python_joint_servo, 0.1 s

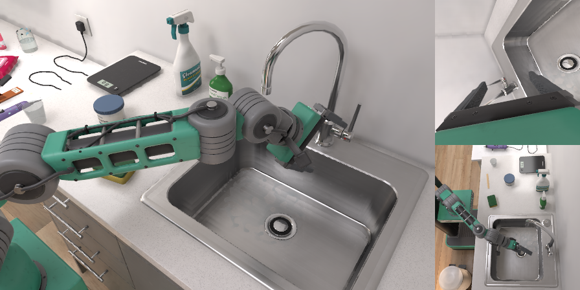R joints 46 13 41 36 -25 39 -90, 654 -436 143, 72 -26 -64, -60 22 -76, 110. Torso joints 387. Camera 59 -623 677, 58 47 -67, 61 -79 -2
arm.servo_j([0.794, 0.225, 0.723, 0.636, -0.437, 0.688, -1.579])
arm.gripper.move(0.110)
torso.move(0.387)

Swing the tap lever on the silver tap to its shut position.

finish()
